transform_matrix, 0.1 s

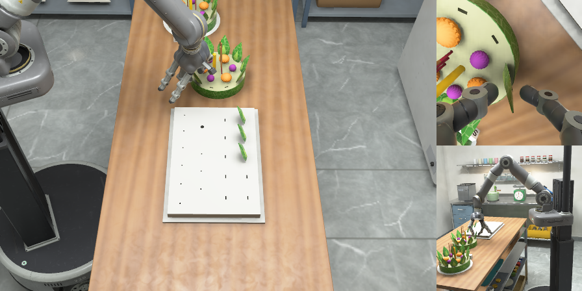R 608 -96 92, 14 26 -95, -94 -28 -22, 26, tips 0 -26 176, 30 123 158, 0 23 178, -30 121 160. Base. Camera 183 -1234 1293, 25 55 -80, 92 -40 1
matrix: 0.322 -0.936 0.142 0.608 -0.924 -0.278 0.263 -0.096 -0.207 -0.216 -0.954 0.092; gripper: 0.026; thumb: 0.000 -0.026 0.176; index: 0.030 0.123 0.158; middle: 0.000 0.023 0.178; ring: -0.030 0.121 0.160
base: 0.000 0.000 0.000

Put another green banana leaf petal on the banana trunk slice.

matrix: 0.322 -0.936 0.142 0.606 -0.924 -0.278 0.263 -0.097 -0.207 -0.216 -0.954 0.100; index: 0.030 0.124 0.157; middle: 0.000 0.024 0.178; ring: -0.030 0.126 0.157
